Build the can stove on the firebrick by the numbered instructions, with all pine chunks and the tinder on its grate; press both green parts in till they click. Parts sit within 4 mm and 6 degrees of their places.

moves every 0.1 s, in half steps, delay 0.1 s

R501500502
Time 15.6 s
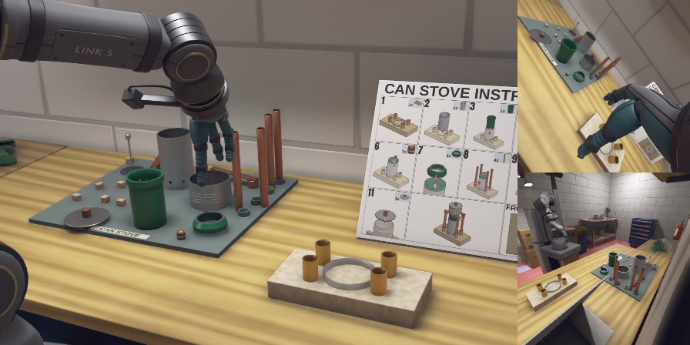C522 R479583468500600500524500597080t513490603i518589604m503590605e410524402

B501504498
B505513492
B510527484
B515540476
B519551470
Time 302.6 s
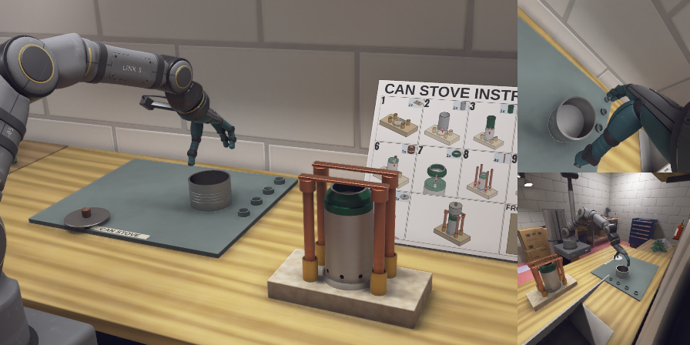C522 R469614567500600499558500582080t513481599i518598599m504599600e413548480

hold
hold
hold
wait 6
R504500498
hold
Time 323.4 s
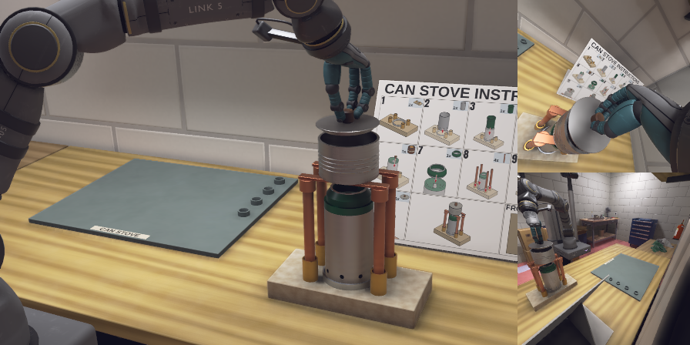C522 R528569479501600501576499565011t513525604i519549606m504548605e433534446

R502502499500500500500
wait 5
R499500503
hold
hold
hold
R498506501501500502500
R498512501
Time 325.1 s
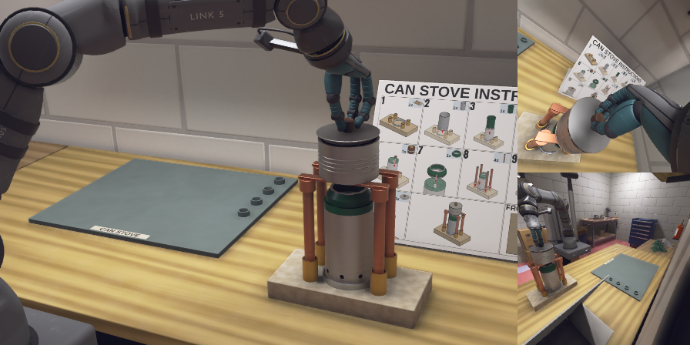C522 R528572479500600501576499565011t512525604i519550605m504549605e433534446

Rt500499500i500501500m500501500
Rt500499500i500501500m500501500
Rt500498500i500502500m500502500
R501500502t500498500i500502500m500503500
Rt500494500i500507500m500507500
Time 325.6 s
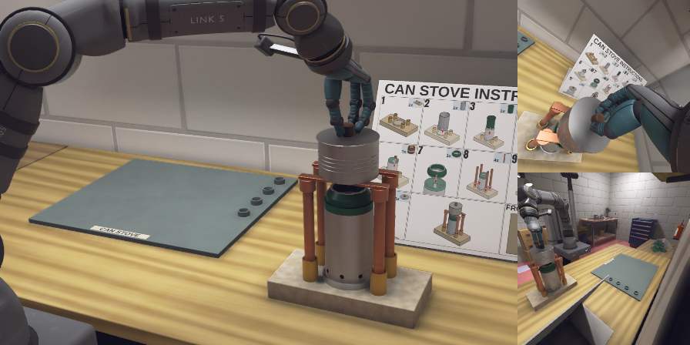C522 R528574479500600502576499565015t513523604i519552606m503550605e433534446

Ri500508500m500509500
Rt500497500i499506500
hold
hold
hold
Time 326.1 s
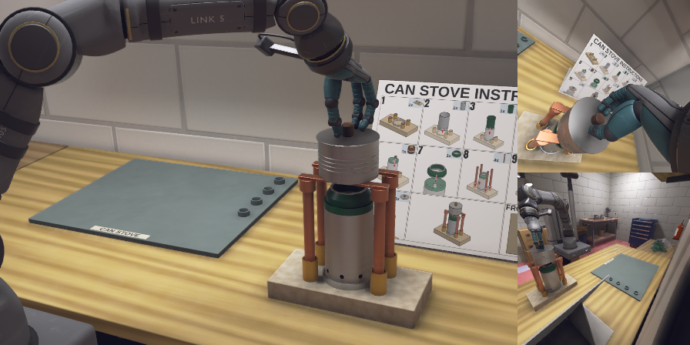C522 R528574479500600502576499565029t512518604i518560606m503560605e433534446

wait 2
R500482500
R500464500
R498440492
R497426479500498500500t500498500i500503500m500502500
R489424450t500493500i500508500m500508500
R481432418501496502500t500487500i500513500m500513500
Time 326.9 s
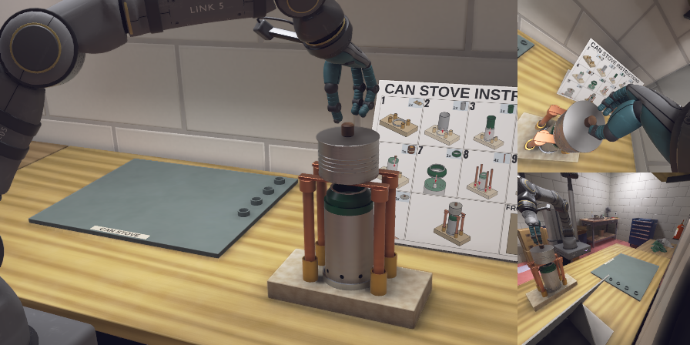C522 R528567478500600502576499565030t512518604i518560606m503560605e434535446

R474450391t500487500i500513500m500513500
R469470377
R469488375500500500500
R468498384500502500500
R474500406
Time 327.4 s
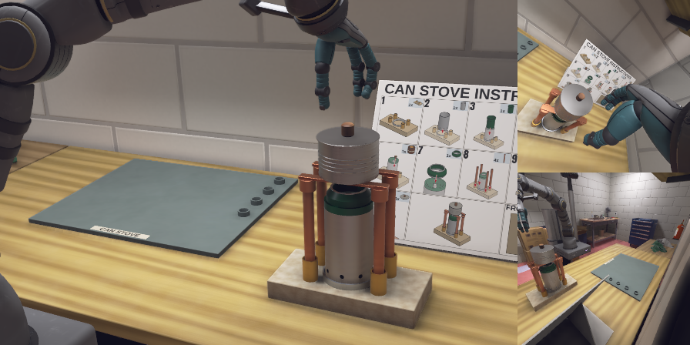C522 R523557459499600502575499566059t512504605i518576606m503575605e431531438

R481500429499502498500
R489500459
hold
R499500494498502501500
hold
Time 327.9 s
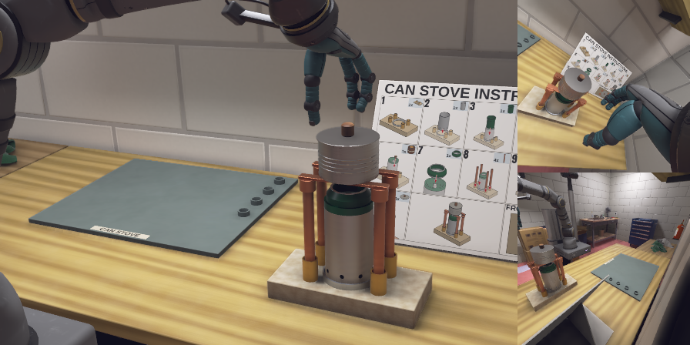C522 R519557445500600502576498565060t512503605i518576606m503575605e426529434

hold
hold
hold
hold
hold
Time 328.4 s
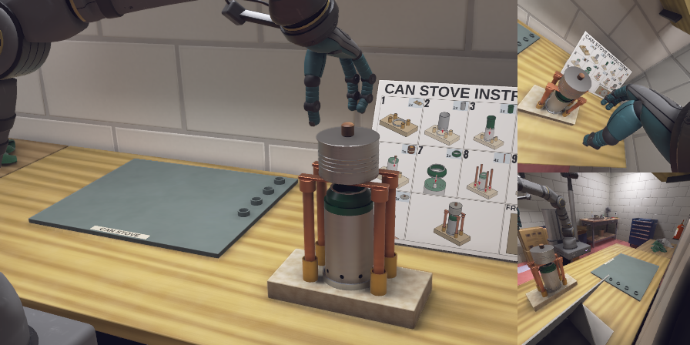C522 R520557445500600502576499565060t512503605i518576606m503575605e426529434

hold
hold
hold
hold
hold
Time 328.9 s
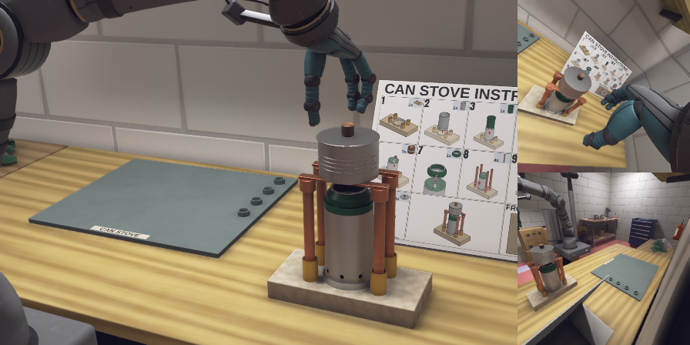C522 R520557445500600502576499565060t512503605i518576606m503575605e426529434

done
